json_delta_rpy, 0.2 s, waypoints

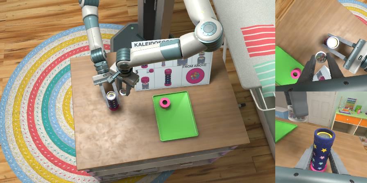R 648 364 75, 44 79 -42, 88 -48 0, 46. L 591 395 193, 12 2 -99, 15 -99 0, 36. Base. Camera 929 808 1395, -29 -28 -92, -67 74 -1

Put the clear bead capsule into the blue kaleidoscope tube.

{"right": {"position": {"x": 0.1, "y": -0.2, "z": -1.2}, "rotation": {"roll": 0.0, "pitch": -0.1, "yaw": 0.0}, "grip": 0.28}, "left": {"position": {"x": 43.8, "y": -37.8, "z": 0.2}, "rotation": {"roll": -0.4, "pitch": -0.2, "yaw": -1.2}, "grip": 0.00}}
